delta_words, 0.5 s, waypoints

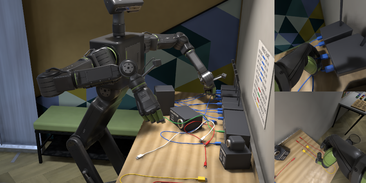R 91 504 1069, 47 84 28, 19 22 -96, 8, tips 18 31 106, 18 64 108, 6 44 74, -10 40 66, -21 39 60. L 507 769 1932, 32 95 -2, -12 2 -99, 0, tips 15 -43 105, 19 -51 107, 7 -45 62, -10 -43 56, -22 -42 51. Base. Camera 794, 0 35 94, 100 0 0

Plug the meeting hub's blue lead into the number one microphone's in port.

R right 1 cw 1 open 1t500500500i500499500m500500500r500500500l501500499 L right 17 up 4 near 9 cw 1 tipright 1 open 1t508475477i508529472m500500500r500500500l500500500 B500500501
